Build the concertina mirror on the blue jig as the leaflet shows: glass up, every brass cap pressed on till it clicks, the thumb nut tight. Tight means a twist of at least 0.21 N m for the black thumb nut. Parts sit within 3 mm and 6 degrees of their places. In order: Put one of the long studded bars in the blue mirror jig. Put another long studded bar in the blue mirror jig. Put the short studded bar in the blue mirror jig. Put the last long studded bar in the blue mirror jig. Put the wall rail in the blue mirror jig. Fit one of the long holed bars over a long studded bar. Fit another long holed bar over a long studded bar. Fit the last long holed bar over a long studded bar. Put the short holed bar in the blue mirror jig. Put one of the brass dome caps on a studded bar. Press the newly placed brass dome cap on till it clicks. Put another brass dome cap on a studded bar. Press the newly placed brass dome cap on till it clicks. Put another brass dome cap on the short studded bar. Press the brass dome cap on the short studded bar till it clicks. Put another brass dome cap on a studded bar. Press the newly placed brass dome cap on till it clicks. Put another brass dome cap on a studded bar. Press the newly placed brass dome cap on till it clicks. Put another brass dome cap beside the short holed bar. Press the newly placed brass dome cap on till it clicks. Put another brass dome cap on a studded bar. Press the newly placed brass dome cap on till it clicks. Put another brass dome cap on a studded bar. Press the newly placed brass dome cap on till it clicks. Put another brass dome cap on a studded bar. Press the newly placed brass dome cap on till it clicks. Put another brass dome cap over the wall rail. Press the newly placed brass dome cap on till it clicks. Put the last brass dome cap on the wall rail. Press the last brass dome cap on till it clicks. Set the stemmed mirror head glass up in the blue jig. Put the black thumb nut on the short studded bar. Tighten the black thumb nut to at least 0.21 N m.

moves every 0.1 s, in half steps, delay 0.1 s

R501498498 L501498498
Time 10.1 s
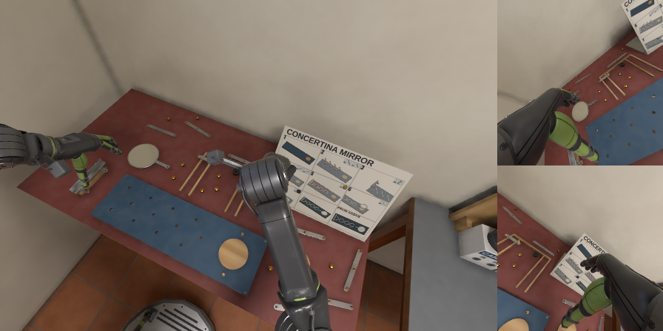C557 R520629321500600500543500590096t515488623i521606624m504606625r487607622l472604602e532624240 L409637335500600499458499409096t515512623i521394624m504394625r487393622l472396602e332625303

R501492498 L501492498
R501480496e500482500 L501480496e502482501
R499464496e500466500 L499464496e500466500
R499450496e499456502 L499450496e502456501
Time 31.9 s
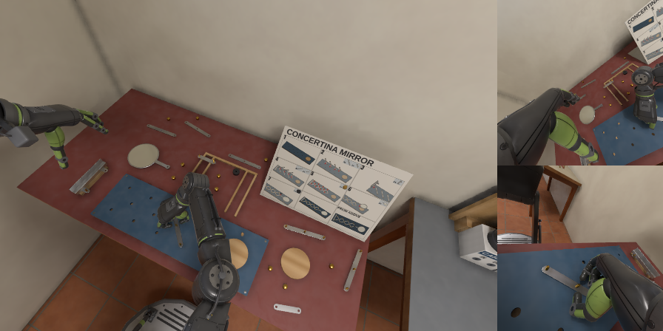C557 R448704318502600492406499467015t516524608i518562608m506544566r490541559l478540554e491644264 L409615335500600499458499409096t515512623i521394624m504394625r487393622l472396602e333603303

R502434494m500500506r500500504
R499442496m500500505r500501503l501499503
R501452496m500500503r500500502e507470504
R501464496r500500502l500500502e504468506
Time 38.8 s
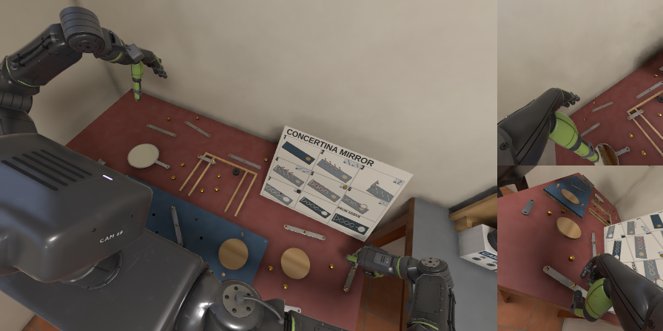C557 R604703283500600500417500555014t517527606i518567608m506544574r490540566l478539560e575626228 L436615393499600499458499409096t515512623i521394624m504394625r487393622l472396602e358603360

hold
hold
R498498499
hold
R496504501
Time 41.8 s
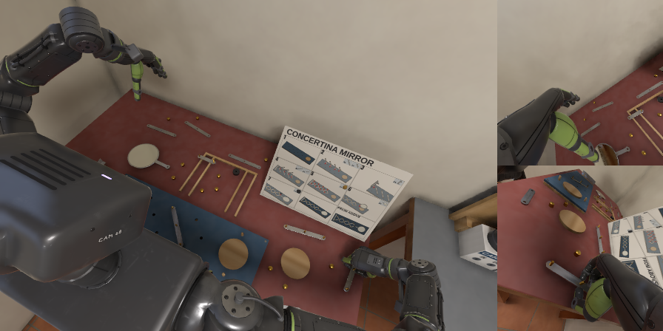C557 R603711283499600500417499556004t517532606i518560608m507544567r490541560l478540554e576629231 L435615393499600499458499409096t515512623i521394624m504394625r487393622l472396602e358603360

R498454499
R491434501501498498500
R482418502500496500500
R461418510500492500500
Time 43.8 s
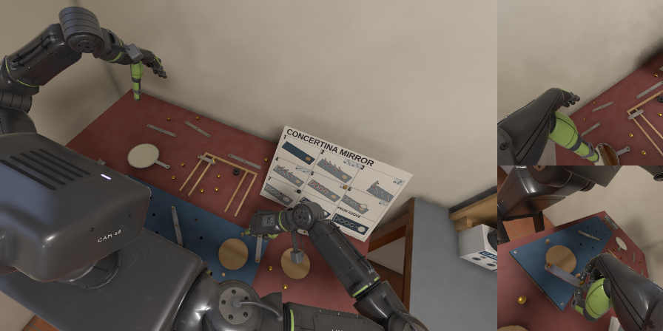C557 R518689305500600499401500515004t517532606i519559608m507544567r490541559l478541554e577629238 L435615393499600499459499409096t515512623i521394624m504394625r487393622l472396602e358603360

R394498525502484501500
R394498527502484501500e485532613
R394496527502486501500e474528618
R394496527500486500500e463528621
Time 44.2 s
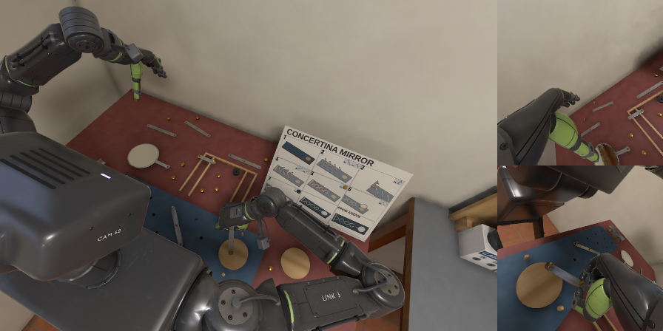C557 R495689311500600499400500502004t517532606i519559608m507544567r490541559l478541554e575637261 L435615393499600499458499409096t515512623i521394624m504394625r487393622l472396602e358602360

R392498524499484502500e448530620
R392498524501484503500e438526614
R394498525502484501500e429522609
R394498525502484501500e421516602
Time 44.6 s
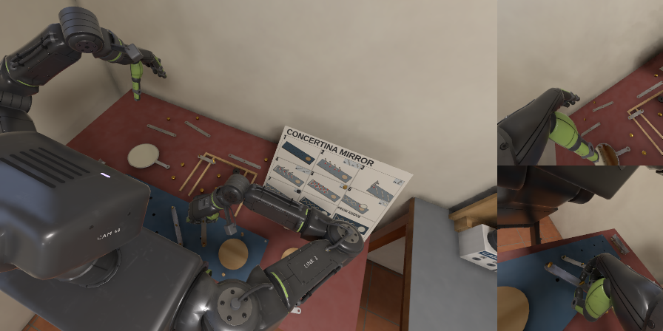C557 R472689317500600499400500491004t517532606i519559608m507544567r490541559l478541554e564643287 L435615393500600499459499409096t515512623i521394624m504394625r487393622l472396602e358603360

R394498525502486501500
R396496526502486501500
R397496524501484503500
R397504524501484503500
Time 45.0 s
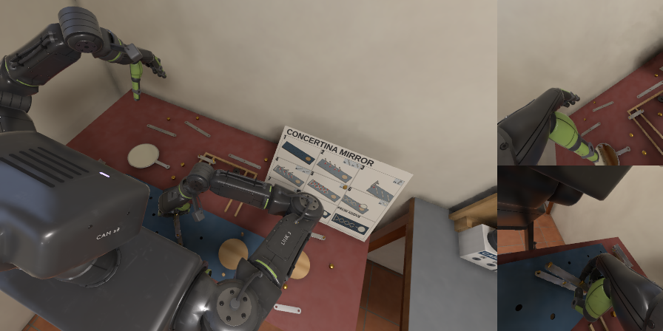C557 R449689323500600499402500480004t517532606i519559608m507544567r490541559l478541554e545646308 L435615393500600499459499409096t515512623i521394624m504394625r487393622l472396602e358602360

R397514524502484501500
R415528520502486501500
R443544512501490503500
R468552506501492503500
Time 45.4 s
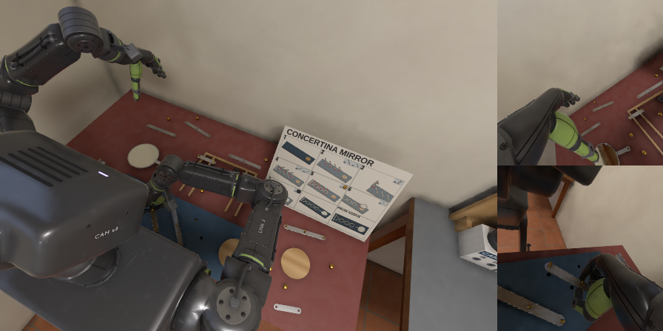C557 R428694328501600499405500469004t517532606i519559608m507544567r490541559l478541554e524649318 L435615393500600499459499409096t515512623i521394624m504394625r487393622l472396602e358602360

R489550502
R498534499502498501500
hold
R501500498
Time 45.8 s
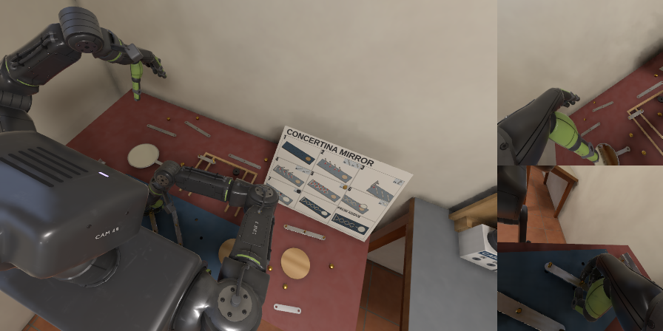C557 R426704328500600499406500466004t517532606i519559608m507544567r490541559l478541554e518654318 L435615393500600499458499409096t515512623i521394624m504394625r487393622l472396602e358602360

hold
hold
R503502499496502499500
R502506501492504497500
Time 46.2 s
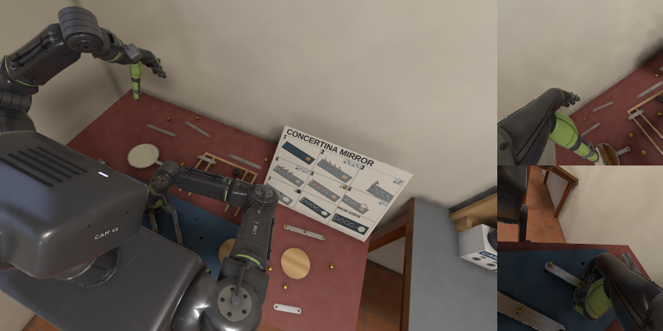C557 R426704329500600499406500466004t517532606i519559608m507544567r490541559l478541554e518654317 L435615393500600499458499409096t515512623i521394624m504394625r487393622l472396602e358602360

R502508501491504497500e490498505
R502508501491504497500
hold
hold
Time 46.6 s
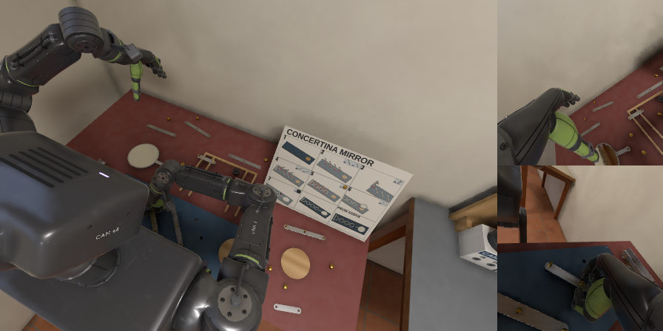C557 R426706329502600493405500469004t517532606i519559608m507544567r490541559l478541554e517654318 L435615393500600499459499409096t515512623i521394624m504394625r487393622l472396602e358603360

R501498498500500500500
R501498498
hold
R499502496
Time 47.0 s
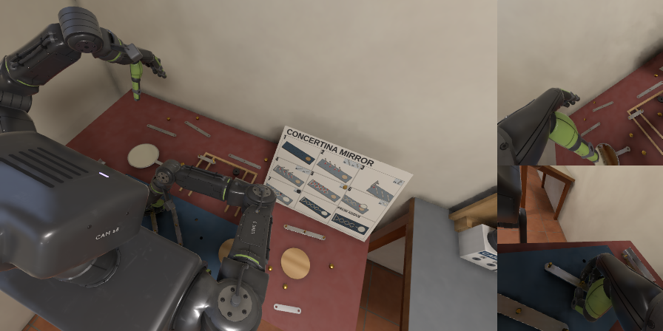C557 R426706329502600492405500469004t517532606i519559608m507544567r490541559l478541554e517655318 L435615393500600499458499409096t515512623i521394624m504394625r487393622l472396602e358602360

R499504497
R501506498
R501504498e494516492
R501504496e495520490
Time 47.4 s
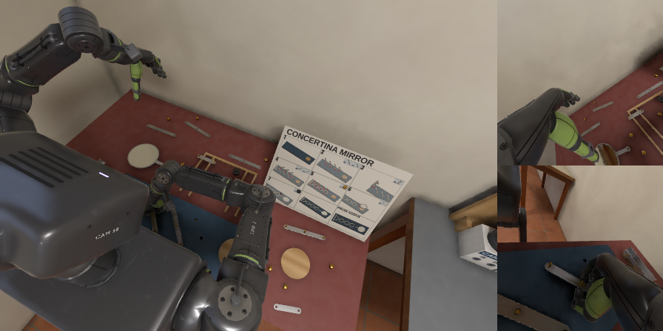C557 R426707329502600492405500469004t517532606i519559608m507544567r490541559l478541554e516655318 L435615393500600499458499409096t515512623i521394624m504394625r487393622l472396602e358602360

R501502496i500498499e494516492
Ri500499500e495510496
Rt500499500i500501500
Rt500496500i500503500
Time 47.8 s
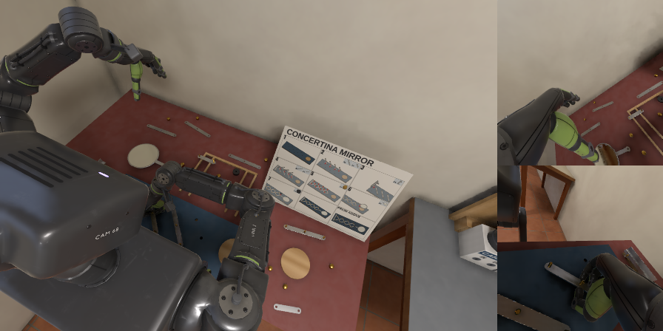C557 R426708329502600492405500469004t517533606i518559607m507544567r490541559l478541554e516658316 L435615393500600499458499409096t515512623i521394624m504394625r487393622l472396602e358602360

Rt500495501i500504500
hold
hold
Rt500498501i499502501
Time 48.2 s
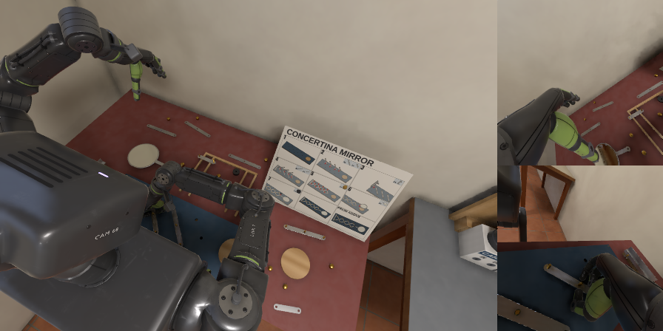C557 R426708329502600492405500469009t517529606i518563607m507544567r490541559l478541554e516659316 L435615393500600499459499409096t515512623i521394624m504394625r487393622l472396602e358602360

R503500499t500498501
hold
Rt500497501
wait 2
R503484499
R503464499
R501444496t500502500i500501500m500500503r500500502l500500502
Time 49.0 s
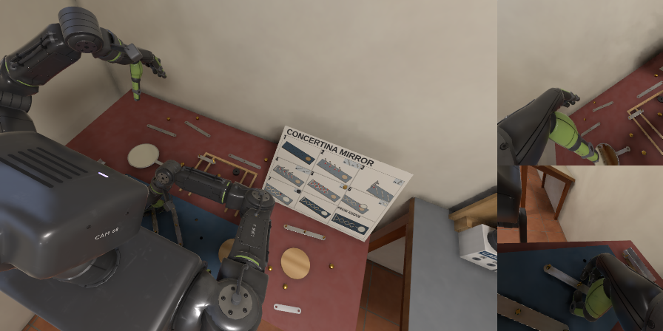C557 R426705329502600492405500469013t517526607i518564608m507544567r490541559l478541554e516658316 L435615393500600499458499409096t515512623i521394624m504394625r487393622l472396602e358602360

R501434496m500500505r500500503l500500503
R501434496m500500506r500500504
R501440496r500501503
R501450498m500500503r500500502l500500502e500460517
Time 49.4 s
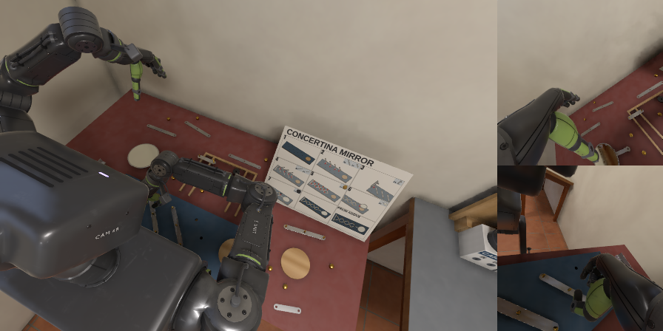C557 R426692329502600492405500469011t517528606i518565608m507543572r490541562l478540556e517653319 L435615393500600499458499409096t515512623i521394624m504394625r487393622l472396602e358602360

R501464498r500500502e502454518
R501480496e502470511
R501492496r500500502
Rr500499501l501499501
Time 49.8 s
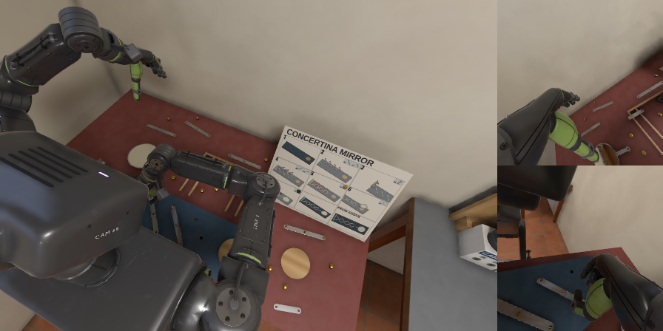C557 R426686329502600492405500469011t517529606i518565608m507543574r490541564l478540558e518645322 L435615393500600499459499409096t515512623i521394624m504394625r487393622l472396602e358602360

Rr500499501
Rr500499501 B500501500
Rl500499501 B497508500
B492520500
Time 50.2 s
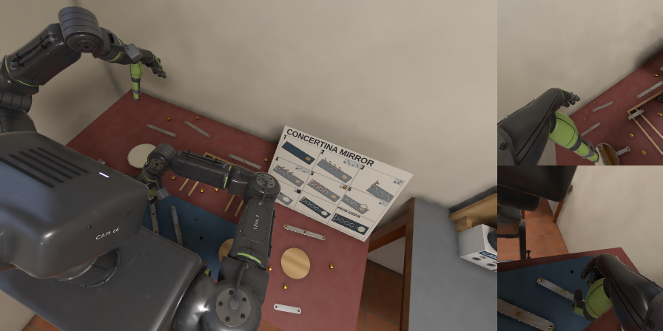C557 R426686329502600492405500469011t517529606i518565608m507543574r490540566l479539559e518645322 L435615393500600499459499409096t515512623i521394624m504394625r487393622l472396602e358603360

B488532500
B486539500
B487538501
B489529501
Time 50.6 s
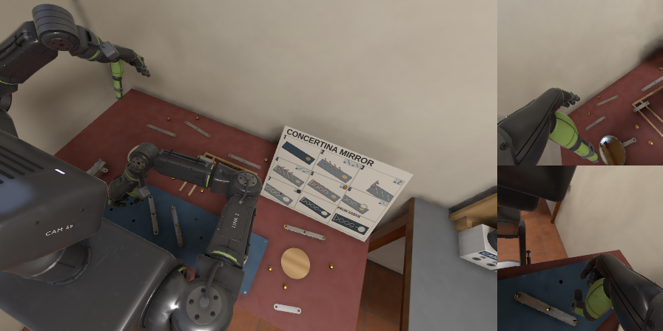C557 R410686330502600492405500469011t517529606i518565608m507543574r490540566l478539560e505645323 L419615394500600500458499409096t515512623i521394624m504394625r487393622l472396602e345603361

B494515500
hold
hold
hold
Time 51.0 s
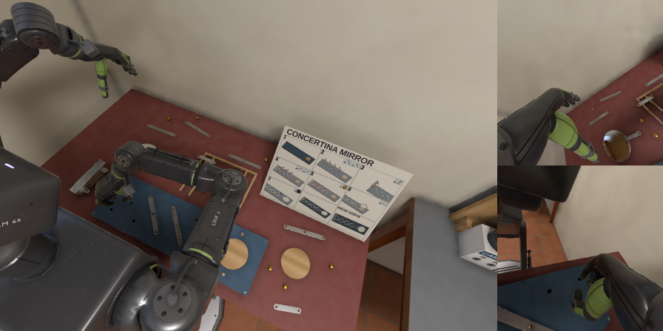C557 R405686330502600492405500469011t517529606i518565608m507543574r490540566l478539560e498645323 L414615394500600499458499409096t515512623i521394624m504394625r487393622l472396602e338602363

hold
hold
hold
hold
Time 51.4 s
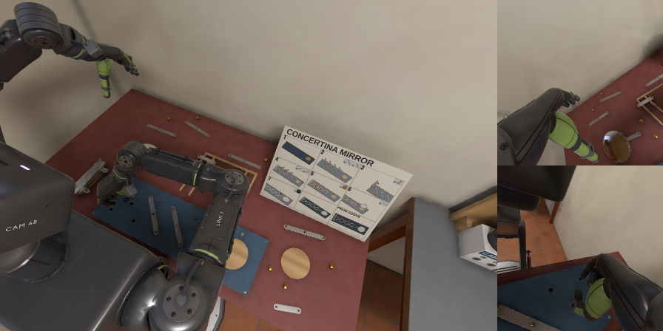C557 R404686331502600492405500469011t517529606i518565608m507543574r490540566l478539560e497645323 L413615394500600499459499409096t515512623i521394624m504394625r487393622l472396602e337603362

hold
hold
hold
Lm500503500
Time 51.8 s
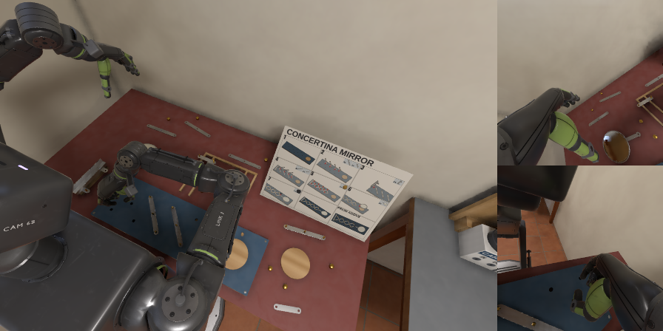C557 R405686331502600492405500469011t517529606i518565608m507543574r490540566l478539560e497645323 L414615394499600499459499409096t515512623i521394624m504394625r487393622l472396602e337602362

Li498500500m500520498r500513502l500503502
Li496500500m500547483r500546492l502524507
Li495500500m502556459r502562468l506556494
Lm502541454r503551450l507562465
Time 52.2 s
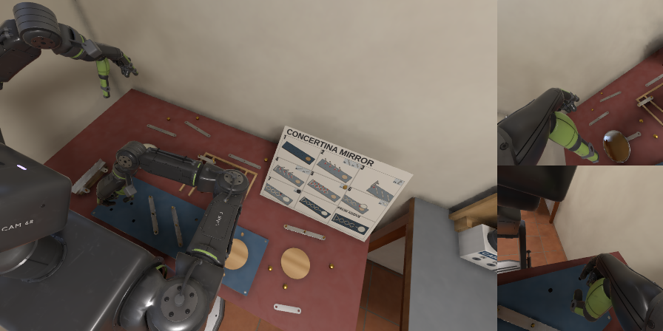C557 R405686331502600492405500469011t517529606i518565608m507543574r490540566l478539560e497645323 L414615394500600499459499409086t515512623i518395624m504428617r487423620l473410608e337603362

Li498500500m502517466r502523453l505539452
Lr501505474l501511465
Lm500501495l500498486
Lt500498501i499502501r500500497l500499495
